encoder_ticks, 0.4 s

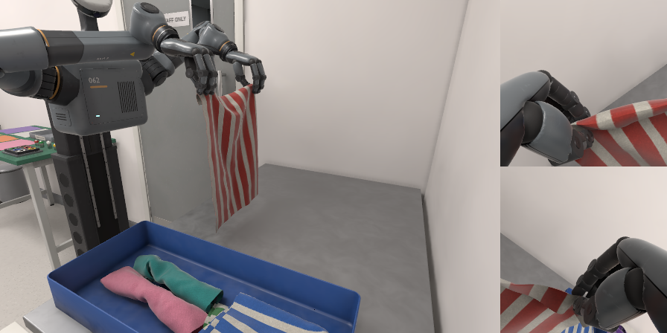R joints 81 65 -60 128 51 -86 80, 578 -74 1221, 28 0 -96, 96 1 28, 0, tips 17 43 121, 24 56 124, 6 55 123, -13 51 121. L joints 133 84 -122 133 59 -54 87, 581 156 1209, 27 0 -96, -96 0 -27, 0, tips 17 -45 120, 25 -58 124, 6 -57 124, -13 -54 121. Torso joints 689. Base. Camera 1006 -626 1260, -46 83 -32, 88 48 0
2974,2788,1370,3499,2627,1072,2953,0,17,43,121,24,56,124,6,55,123,-13,51,121,3560,3007,660,3557,2715,1436,3043,0,17,-45,120,25,-58,124,6,-57,124,-13,-54,121,689,0,0,2048

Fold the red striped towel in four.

2974,2791,1373,3505,2628,1069,2956,0,19,59,114,23,43,119,6,51,121,-13,51,121,3563,3012,660,3563,2714,1433,3043,0,19,-58,115,23,-46,119,6,-53,121,-13,-53,121,689,-66,0,2048
